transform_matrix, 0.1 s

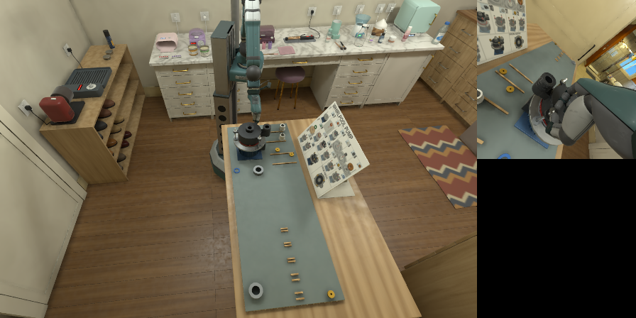R 203 -499 1067, 0 0 -100, 25 -97 0, 4, tips 17 33 106, 18 60 108, 7 43 68. Base. Camera 317 -1447 1921, -14 61 -78, 98 21 0
matrix: 0.969 0.248 0.000 0.203 0.248 -0.969 0.001 -0.499 0.000 -0.001 -1.000 1.067; gripper: 0.004; thumb: 0.017 0.033 0.106; index: 0.018 0.060 0.108; middle: 0.007 0.043 0.068
base: 0.000 0.000 0.000

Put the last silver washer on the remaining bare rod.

matrix: 0.969 0.248 0.000 0.203 0.248 -0.969 0.001 -0.499 0.000 -0.001 -1.000 1.062; gripper: 0.001; thumb: 0.017 0.034 0.105; index: 0.018 0.056 0.107; middle: 0.007 0.044 0.068
